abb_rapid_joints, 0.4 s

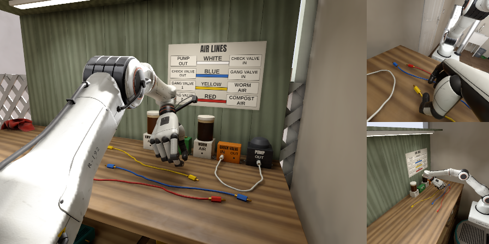R joints -11 44 57 -88 162 117, 615 -2 53, 4 -37 -93, -99 -11 0, 19, tips 24 38 155, 24 95 156, 9 62 105, -14 57 94, -30 56 84. Torso joints 376. Base. Camera 1 -210 329, 93 32 -19, 34 -94 4
MoveAbsJ [-10.6,44.3,57.3,-88.4,161.6,116.8], vmax, fine, tool0;
g_MoveTo 18.7;
Set_thumb [24.2,38.3,154.7];
Set_index [24.3,94.7,156.2];
Set_middle [8.7,61.9,105.1];
Set_ring [-13.9,57.4,93.6];
Set_little [-29.9,55.6,84.1];
Set_torso [376.4];
Set_base [0.0,0.0,0.0];

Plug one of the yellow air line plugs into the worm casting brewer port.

MoveAbsJ [-10.0,43.6,59.4,-84.1,156.4,120.8], vmax, fine, tool0;
g_MoveTo 18.2;
Set_thumb [24.3,38.4,154.7];
Set_index [23.9,94.6,156.0];
Set_middle [8.7,61.3,104.5];
Set_ring [-14.0,57.8,93.3];
Set_little [-29.9,55.7,83.3];
